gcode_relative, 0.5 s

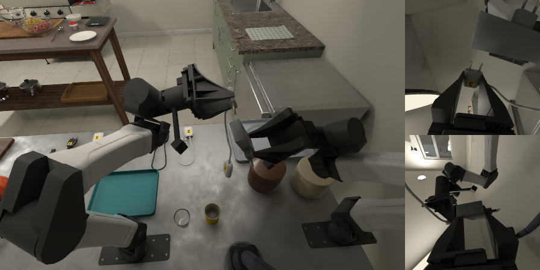R 192 -20 282, -18 93 31, -96 -10 -25, 44. L 237 26 381, -5 -96 29, 27 -29 -92, 34. Camera -93 99 640, 67 -3 -74, -7 -100 -3

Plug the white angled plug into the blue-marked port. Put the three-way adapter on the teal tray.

T1 G91 G1 X0.0 Y0.0 Z0.0 A0.0 B0.0 C0.0 S33.5
T2 G91 G1 X-26.1 Y1.0 Z-13.0 A-4.0 B0.7 C3.4 S24.5
